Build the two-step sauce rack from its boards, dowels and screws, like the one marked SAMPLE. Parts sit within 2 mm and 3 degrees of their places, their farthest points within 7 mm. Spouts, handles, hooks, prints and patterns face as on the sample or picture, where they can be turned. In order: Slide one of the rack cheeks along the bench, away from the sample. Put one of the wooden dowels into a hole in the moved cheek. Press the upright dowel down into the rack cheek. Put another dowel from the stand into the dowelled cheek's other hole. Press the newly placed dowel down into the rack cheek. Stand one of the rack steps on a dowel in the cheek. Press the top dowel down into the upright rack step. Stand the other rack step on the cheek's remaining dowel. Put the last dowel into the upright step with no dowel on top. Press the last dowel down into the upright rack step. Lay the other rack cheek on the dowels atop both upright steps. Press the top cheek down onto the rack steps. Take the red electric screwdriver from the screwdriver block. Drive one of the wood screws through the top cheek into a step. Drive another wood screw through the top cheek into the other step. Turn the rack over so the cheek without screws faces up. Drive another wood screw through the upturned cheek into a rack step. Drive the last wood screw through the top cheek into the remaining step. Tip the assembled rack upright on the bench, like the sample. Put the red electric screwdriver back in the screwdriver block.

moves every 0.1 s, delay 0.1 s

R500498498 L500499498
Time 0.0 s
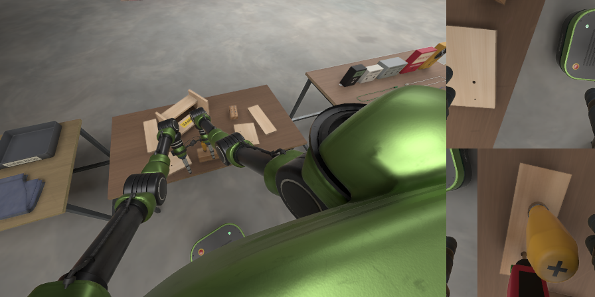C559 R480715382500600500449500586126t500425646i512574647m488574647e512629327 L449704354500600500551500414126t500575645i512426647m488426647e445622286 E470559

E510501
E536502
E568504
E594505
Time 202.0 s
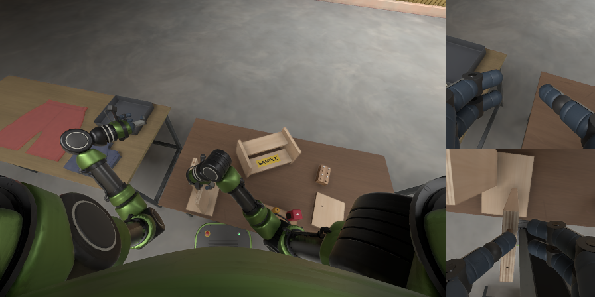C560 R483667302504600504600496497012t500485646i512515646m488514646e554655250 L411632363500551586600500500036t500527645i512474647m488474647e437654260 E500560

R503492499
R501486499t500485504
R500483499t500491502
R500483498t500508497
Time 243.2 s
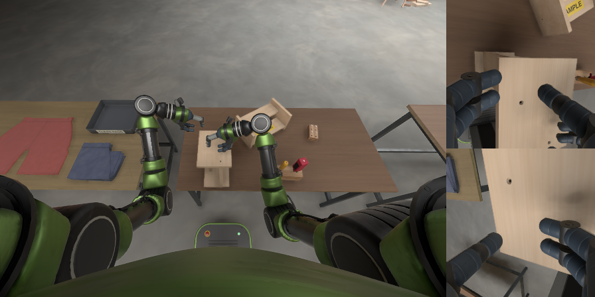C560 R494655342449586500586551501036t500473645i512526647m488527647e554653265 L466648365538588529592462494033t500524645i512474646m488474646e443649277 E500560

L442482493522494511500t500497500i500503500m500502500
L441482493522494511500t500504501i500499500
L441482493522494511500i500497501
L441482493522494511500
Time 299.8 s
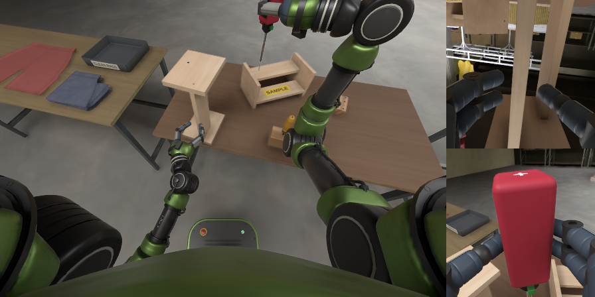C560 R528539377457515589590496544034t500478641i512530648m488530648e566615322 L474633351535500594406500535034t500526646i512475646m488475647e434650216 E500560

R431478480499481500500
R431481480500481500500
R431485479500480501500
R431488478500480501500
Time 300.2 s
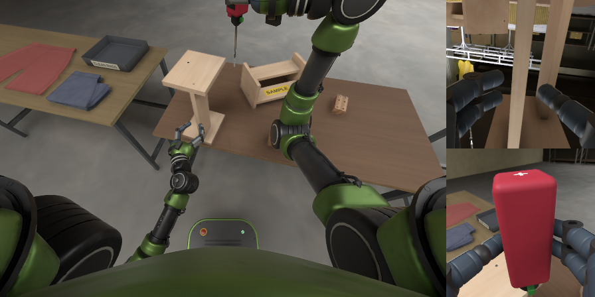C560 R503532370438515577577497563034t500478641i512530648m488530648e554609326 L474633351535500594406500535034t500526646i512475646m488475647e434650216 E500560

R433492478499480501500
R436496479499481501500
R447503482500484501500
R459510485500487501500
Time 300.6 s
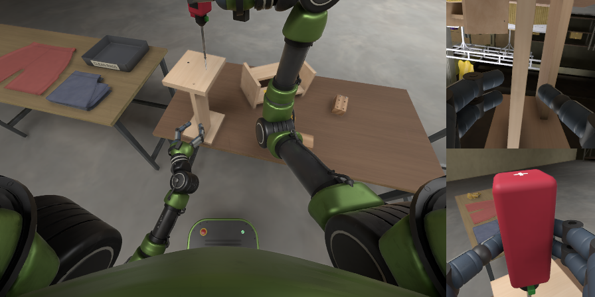C560 R484532364424516563564498577034t500478641i512530648m488530648e542607326 L474633351535500594406500535034t500526646i512475646m488475647e435650216 E500560

R475517490
R487519494500495500500
R495517497
R499513497
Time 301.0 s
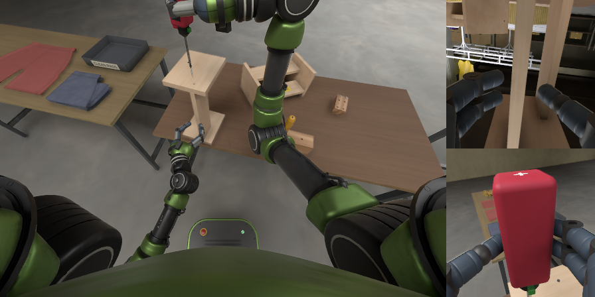C560 R479537363421515559559499580034t500478641i512530648m488530648e539611322 L474633351535500594406500535034t500526646i512475646m488475647e434650216 E500560

hold
R500503498
hold
hold
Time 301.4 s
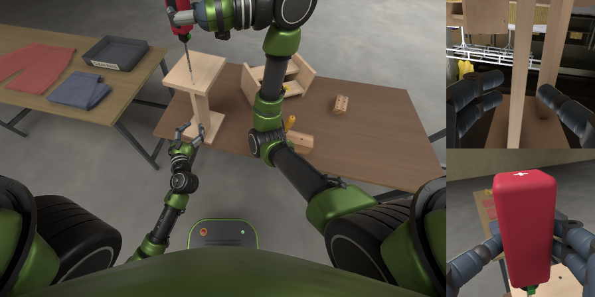C560 R478539362420515558559498581034t500478641i512530648m488530648e539613321 L474633351535500594406500535034t500526646i512475646m488475647e434650216 E500560

R501499499
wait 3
R502499498
R503500498 L501500498
hold
hold
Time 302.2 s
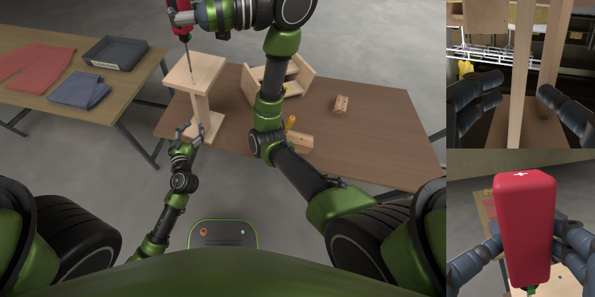C560 R479540362420516559559498581034t500478641i512530648m488530648e540613321 L474633351535500594406500535034t500526646i512475646m488475647e434650216 E500560

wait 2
L500499500
L501499501
R501500498 L502499504
R501501499 L503499507
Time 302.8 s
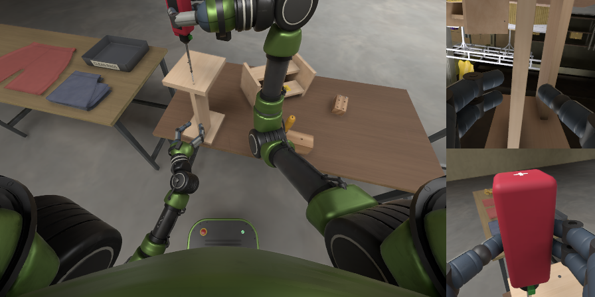C560 R479540362420516559559498581034t500478641i512530648m488530648e540613321 L474633352535500594406500535034t500526646i512475646m488475647e435650217 E500560

R501502499 L504500511
R501503499 L506500514499500500500t500495500i500504500m500504500
R501504499 L507500517t500494500i500510500m500505500
R501505499 L507499517t500494500i500504500m500505500
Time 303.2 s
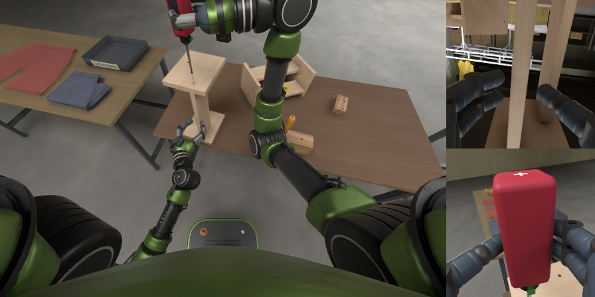C560 R479541363420516558559498581034t500478641i512530648m488530648e540614320 L476633356535501594406500535028t500523646i512479646m488477647e437652221 E500560

R501507498 L506499515t500494500i500505500m500505500
R501508498 L505499511t500495500i500504500m500505500
R501509498 Lt500498500i500501500m500501500
R500509499 L502499503t500492497i500506498m500506498
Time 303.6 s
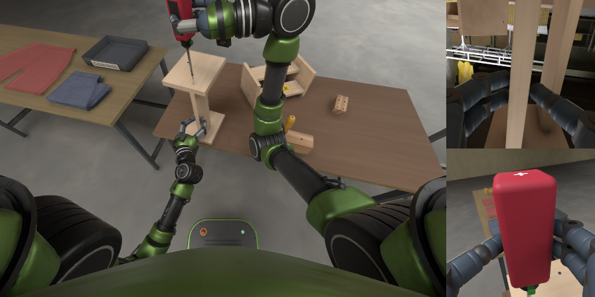C560 R479544362420515559559498581034t500478641i512530648m488530648e540617319 L477633360535501594406500535018t500517646i512483647m488482647e439653225 E500560

R500509499 Lt500485493i500512496m500511496
R500508499 L500500500t500485492i500513495m500512495
R500507499 Lt500488494i500512496
R500506500499501500500 Lt500486494i500513495m500512496
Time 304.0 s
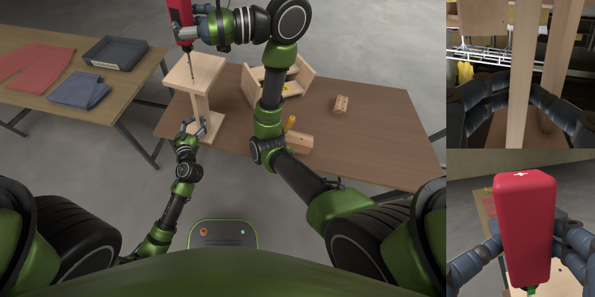C560 R479547363420515559559498581034t500478641i512530648m488530648e541619317 L477633360535501594406500535013t500514644i512484646m488484646e439653226 E500560

R500505500 Lt500483492i500516494m500514495
R500506500 L499500499t500481491i500517493m500516494
R500507501499500499500 Lt500480490i500518493
R500508502 Li500517493
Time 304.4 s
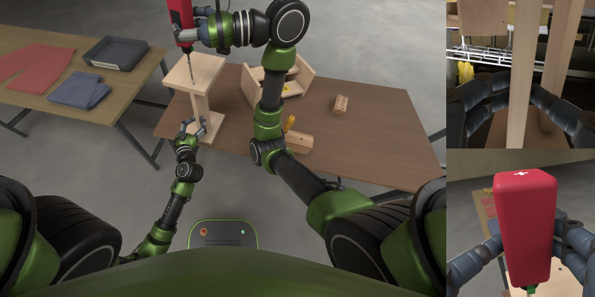C560 R479547363421515559560499580034t500479641i512530648m488531648e541620317 L477633361535501594406500535013t500514644i512485646m488485646e439653226 E500560

R500509502498500498500m500466487
R499510502 Lt500481491
Rt500529488i500466487m500465486
R499510502
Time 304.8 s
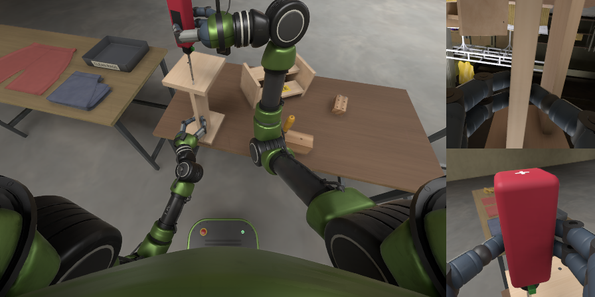C560 R479547363420515559559498581034t500479641i512531648m488531648e541620317 L477633361535501594406500535012t500514644i512485646m488485646e439653227 E500560

R499510502
hold
R499511502
hold
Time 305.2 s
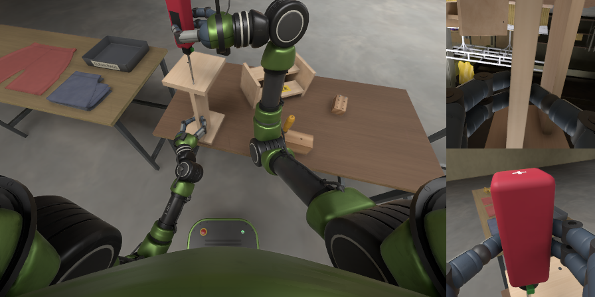C560 R479548363420515559559498581035t500477642i512529647m488530648e541620317 L477633361535501594406500535012t500514644i512485646m488485646e439653227 E500560

Lt500482492i500516494
hold
R500510502
R500510501
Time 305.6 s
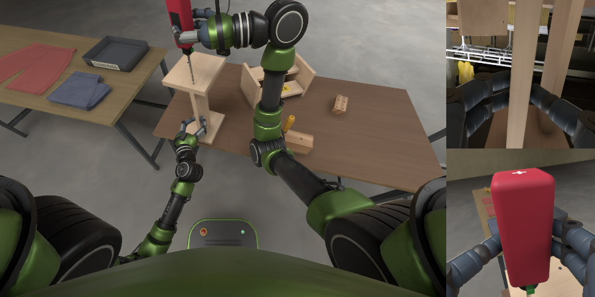C560 R479548364420515558559498581035t500477642i512529647m488530648e541620317 L477633361535501594406500535013t500514644i512485646m488485646e439653227 E500560

hold
Lt500483492m500514494
hold
hold
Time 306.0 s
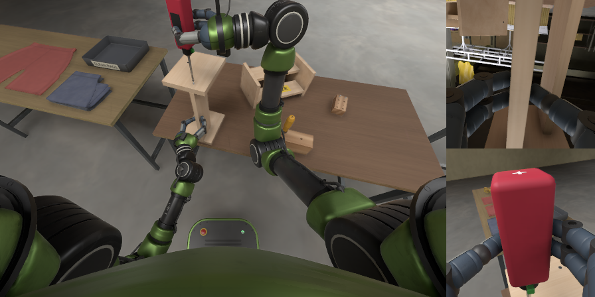C560 R479548363420515558559498581035t500478642i512529647m488530648e541621317 L477633361535501594406500535013t500514644i512485646m488485646e439653227 E500560

hold
hold
hold
hold
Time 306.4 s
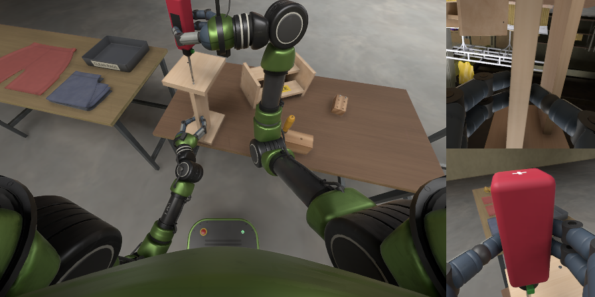C560 R479549363420516558559499581035t500478642i512529647m488530648e541621317 L477633361535501594406500535013t500514644i512485646m488485646e439653227 E500560

R499508501
hold
R499508501
hold
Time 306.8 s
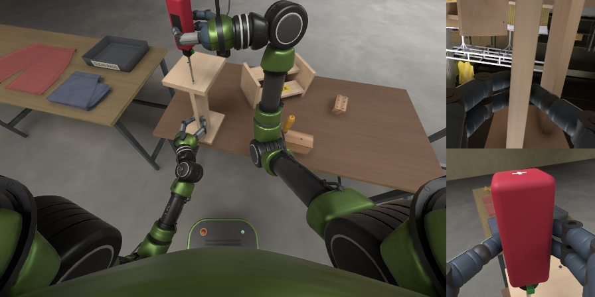C560 R479549363420516558559499581035t500478642i512529647m488530648e541621316 L477633361535501594406500535013t500514644i512485646m488485646e439653226 E500560

R500508501
R500509501
hold
hold
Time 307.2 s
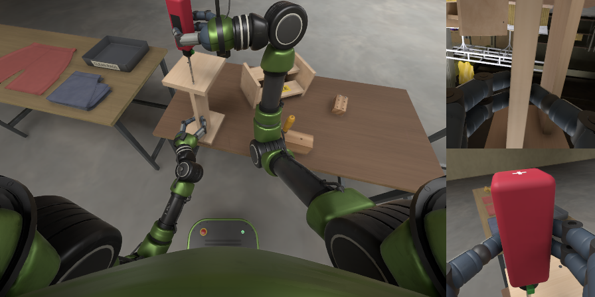C560 R479549363420515558559498581035t500478642i512529647m488530648e541621316 L477633361535501594406500535013t500514644i512485646m488485646e439653226 E500560

R499509502
R499509502
R499510501 L500499499
hold
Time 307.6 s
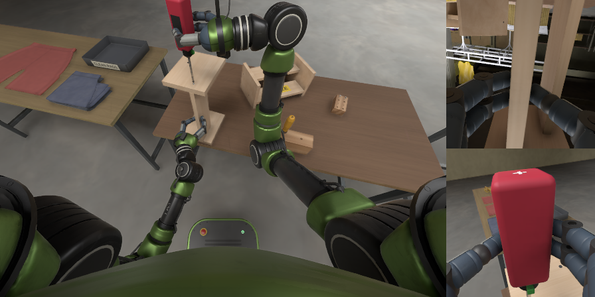C560 R479550364420515558559498581035t500478642i512529647m488530648e541621316 L477633361535501594406500535013t500514644i512485646m488485646e439653227 E500560

R500510501
hold
R500510502
hold
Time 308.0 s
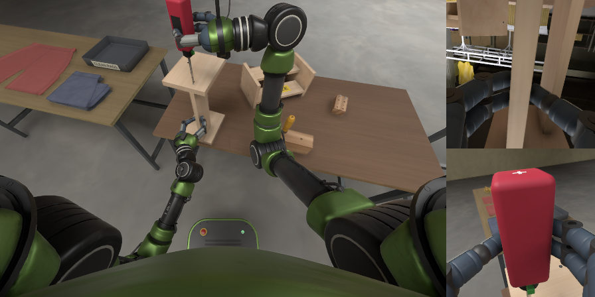C560 R479550364420515558559498581035t500478642i512530647m488530648e541622316 L477633361535501594406500535013t500514644i512485646m488485646e439653227 E500560

R499511502
hold
R500511501
R500511501
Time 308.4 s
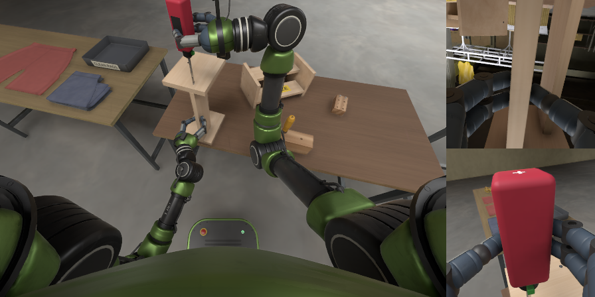C560 R479550364420515558558498581035t500478642i512530647m488530648e541622316 L477633361535501594406500535013t500514644i512485646m488485646e439653227 E500560

R500511501
Lt500483493i500517493
R500511502
R500511502 L500500499
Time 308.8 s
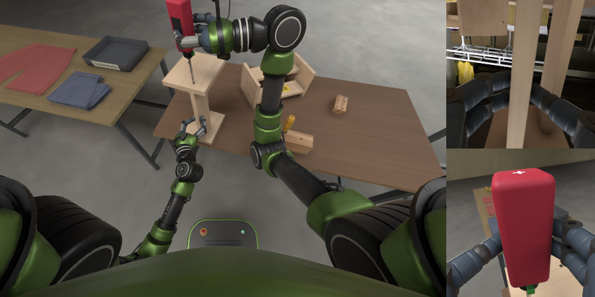C560 R479551363420515558558498581035t500478642i512530647m488530648e541622315 L477633361535501594406500535013t500514644i512485646m488485645e439653227 E500560

R500512502
Lt500484493i500516493m500513495
hold
R499512502497502498500 Li500515494
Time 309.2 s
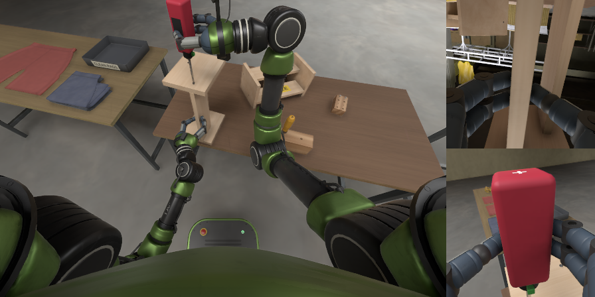C560 R479551364420515558558498581035t500478642i512530647m488530648e541622315 L477633361535501594406500535013t500514644i512485646m488485645e439653227 E500560

Lt500485494
R499512502
R500512502 Li500514494m500512496
R500513502
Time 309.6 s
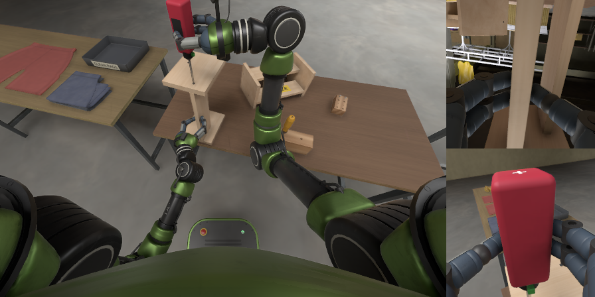C560 R479551364420516558558498581035t500478642i512530647m488530648e541622315 L477633361535501594406500535013t500515644i512485646m488485646e439653227 E500560

hold
hold
R500513502 Lt500486494m500511495
Li500513495m500511496
